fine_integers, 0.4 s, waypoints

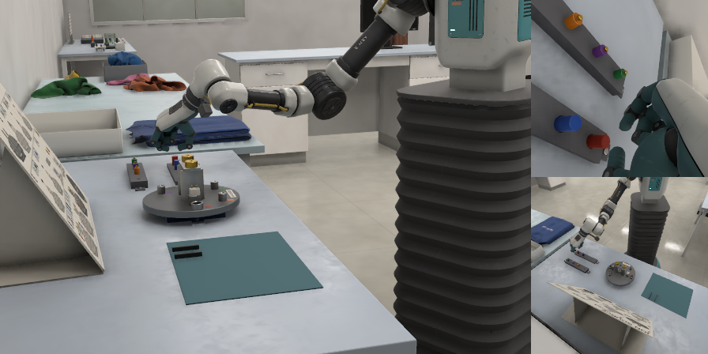R 464 -577 44, -25 -30 -92, 77 -64 0, 9, tips 17 30 106, 18 65 107, 6 43 74, -10 40 66, -22 39 59. Base. Camera 1465 806 407, -67 -70 -25, -72 69 -2
46374,-57679,4356,26493,12403,-5393,905,1702,2993,10585,1769,6476,10744,638,4322,7400,-964,4019,6588,-2157,3915,5931,0,0,0

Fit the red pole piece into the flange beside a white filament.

46286,-57604,1739,26469,12414,-5405,953,1705,2985,10586,1768,6475,10737,637,4326,7414,-968,4018,6597,-2141,3917,5939,8,0,0
